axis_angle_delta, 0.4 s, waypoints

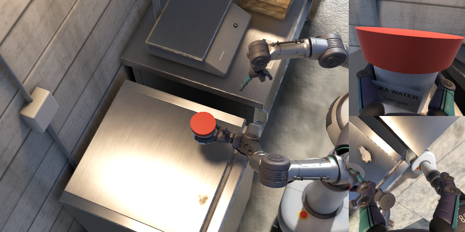R 381 4 233, 0 0 -100, -67 -74 0, 83, tips 0 -54 93, 8 54 94, -8 54 94. L 507 183 133, 100 3 1, 3 -100 0, 64, tips 0 37 96, 8 -39 97, -8 -39 97. Camera 183 857 1646, 25 -40 -88, -91 -40 -8

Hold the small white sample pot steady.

right position: 0.0 0.0 0.0; thumb: 0.0 0.0 0.0; index: 0.0 0.0 0.0; middle: 0.0 0.0 0.0
left position: -8.9 -13.2 -0.7; rotation: 0.01 -0.01 -1.00 11.1; gripper: 5.0; thumb: 0.0 -3.9 -0.9; index: 0.0 3.6 -0.5; middle: 0.0 3.6 -0.5
